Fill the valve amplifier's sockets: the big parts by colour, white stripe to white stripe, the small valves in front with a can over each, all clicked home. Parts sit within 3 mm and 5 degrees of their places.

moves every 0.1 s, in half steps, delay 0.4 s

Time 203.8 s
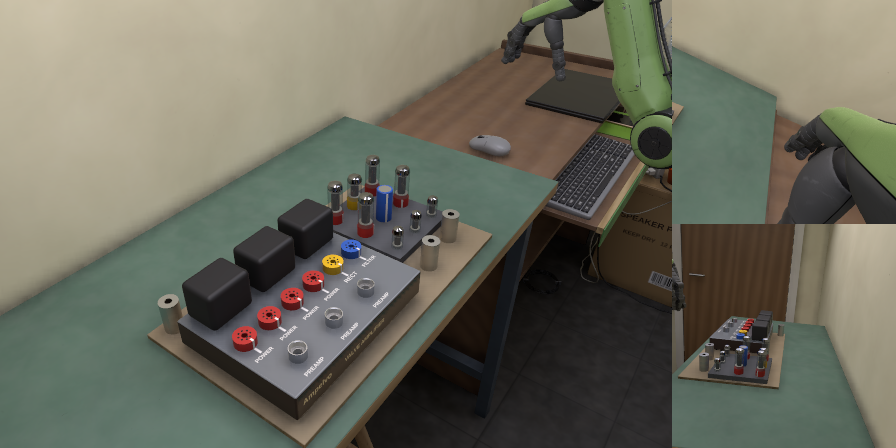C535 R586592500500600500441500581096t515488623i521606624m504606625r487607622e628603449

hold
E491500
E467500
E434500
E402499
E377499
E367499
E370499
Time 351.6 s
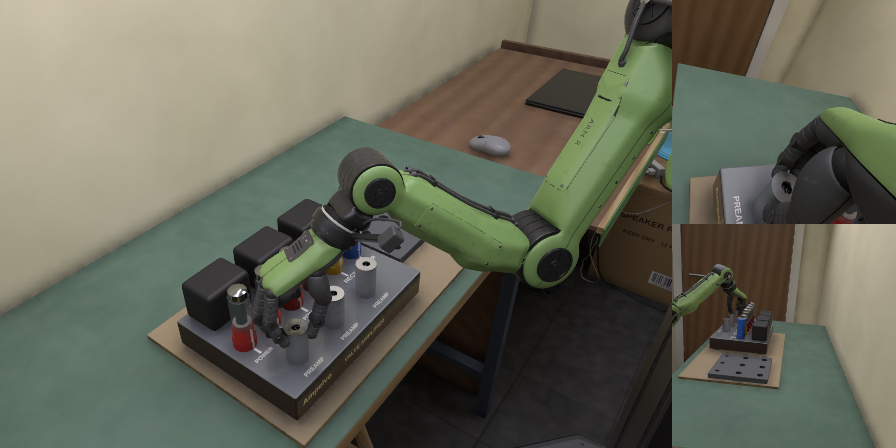C535 R482635376500599488404497472022t517528624i523564625m506565624r490543555e566624404

Rt500497500i499503500m500503500
Rt500496500i500504500m500504500
R500498500t499493500i500508500m500508500r500498504
R500484500t499495500i500506500m500506500r500499505
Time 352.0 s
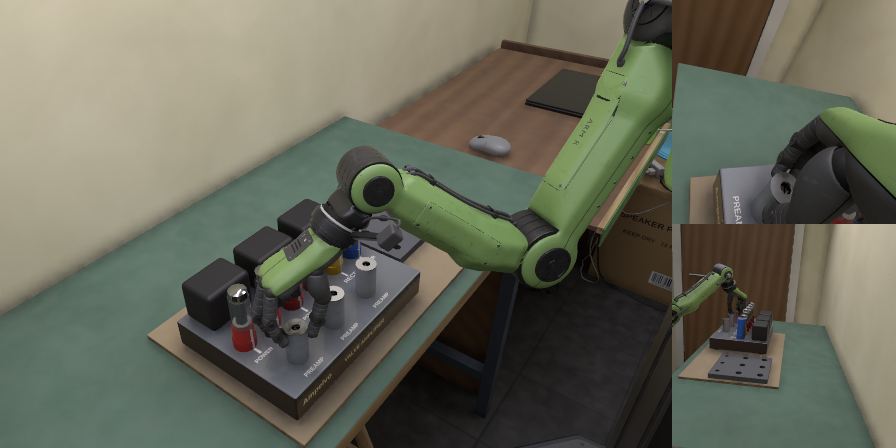C535 R482635376501599489404498472026t517526624i524566625m506567625r490543555e565624404

R499464498i500504500m500503500r500500507
R501444497500498500500t499499500r500499506
R502432499t499500500r500499505
R500438500r500498503
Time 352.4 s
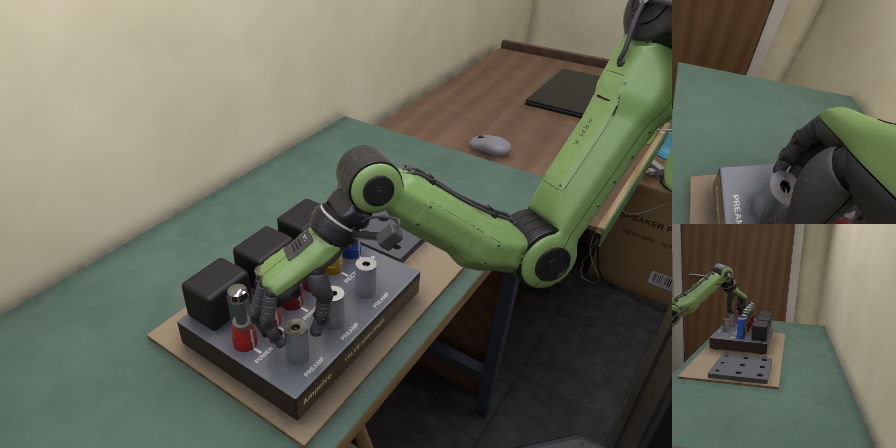C535 R482634376501599489404498472037t516521624i523572625m506573625r490542557e565624405

R500450500r500499502
R500472500500500500500
hold
hold
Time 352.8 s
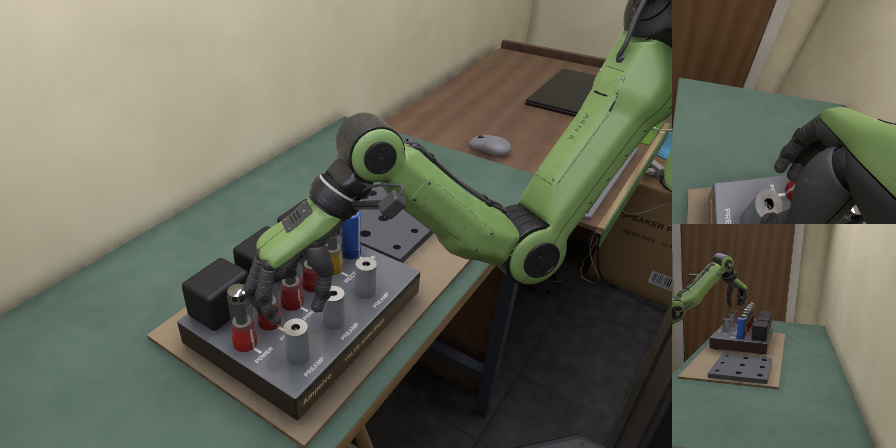C535 R482622376501599489404498471041t515519624i523574625m506574625r490541565e560621403

hold
hold
hold
hold
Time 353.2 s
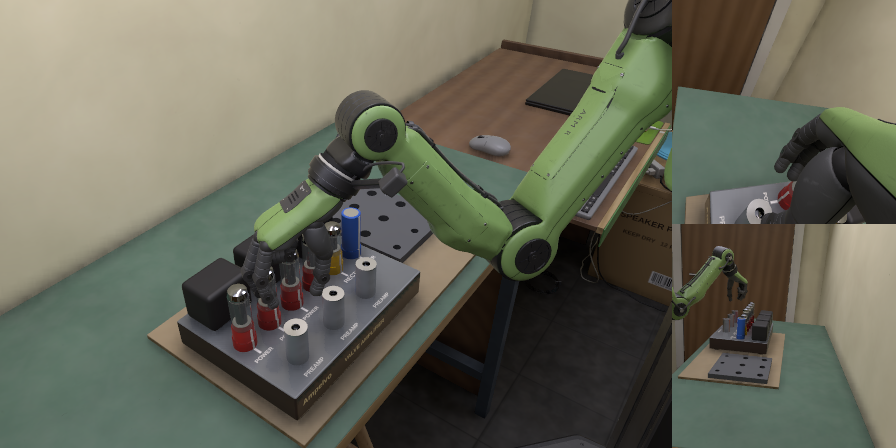C535 R482617376501599488404498471041t515519624i523574625m506574625r490540566e557618402

hold
hold
hold
hold
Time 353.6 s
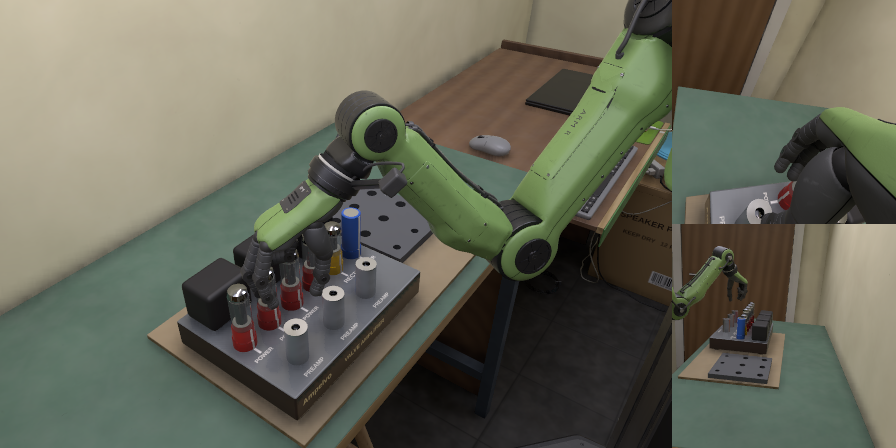C535 R482617376501599488404498471041t515519624i523574625m506574625r490540566e557618402

hold
hold
hold
hold
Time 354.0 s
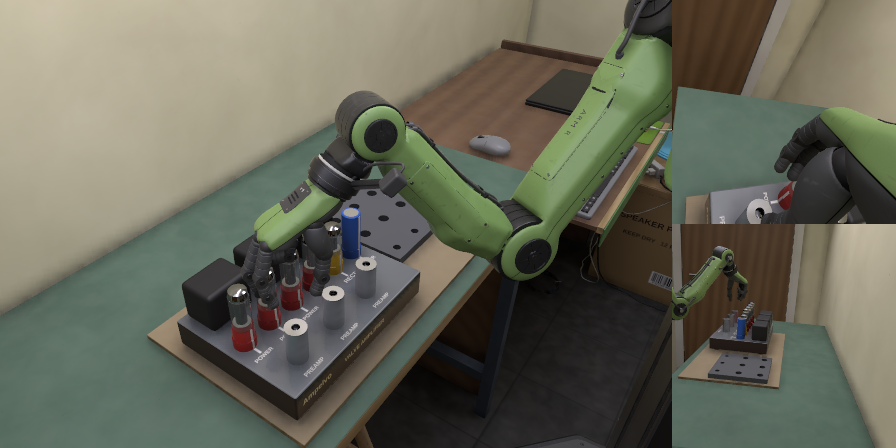C535 R482617376501599488404498471041t515519624i523574625m506574625r490540566e557618402

done
